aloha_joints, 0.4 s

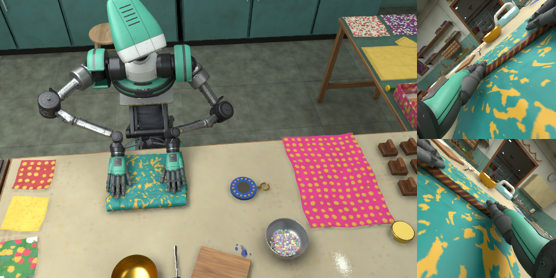R joints 103 43 -110 114 19 -66 97, 595 -101 834, 38 0 -93, 93 0 38, 31, tips 55 104 74, 27 144 97, 4 155 100, -17 145 97, -40 122 85. L joints 48 38 -49 116 5 -72 57, 592 113 834, 37 0 -93, -93 0 -37, 31, tips 55 -104 74, 26 -143 97, 5 -155 99, -17 -145 97, -40 -123 85. Torso joints 177. Base. Camera 1607 158 2270, -66 8 -75, 10 99 1
[0.836, 0.663, -0.855, 2.019, 0.082, -1.261, 1.000, 0.32, 0.055, -0.104, 0.074, 0.026, -0.143, 0.097, 0.005, -0.155, 0.099, -0.017, -0.145, 0.097, -0.040, -0.123, 0.085, 1.798, 0.757, -1.921, 1.993, 0.330, -1.151, 1.693, 0.32, 0.055, 0.104, 0.074, 0.027, 0.144, 0.097, 0.004, 0.155, 0.100, -0.017, 0.145, 0.097, -0.040, 0.122, 0.085, 0.177, 0.000, 0.000, 0.000]

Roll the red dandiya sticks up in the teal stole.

[0.800, 0.687, -0.854, 2.085, 0.068, -1.295, 1.018, 0.31, 0.055, -0.104, 0.074, 0.027, -0.143, 0.097, 0.004, -0.152, 0.103, -0.018, -0.145, 0.098, -0.040, -0.123, 0.085, 1.789, 0.782, -1.922, 2.056, 0.318, -1.190, 1.704, 0.30, 0.055, 0.104, 0.074, 0.027, 0.144, 0.097, 0.004, 0.152, 0.103, -0.018, 0.144, 0.098, -0.040, 0.123, 0.085, 0.176, 0.000, 0.000, 0.000]
